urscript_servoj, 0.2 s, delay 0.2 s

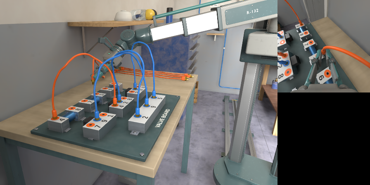R joints 56 77 122 121 50 -45 -70, 604 -614 118, 77 -19 -61, -24 -97 0, 12. Torso joints 698. Base. Camera 1192 42 355, -76 -55 -34, -59 81 0
servoj([0.9860, 1.3379, 0.122, 0.121, 0.8711, -0.7824, -1.2155])
rq_move(223)
set_torso([0.698])
set_base([0.000, 0.000, 0.0000])

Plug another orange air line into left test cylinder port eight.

servoj([0.8725, 1.3741, 0.160, 0.160, 0.8071, -0.9824, -1.2805])
rq_move(255)
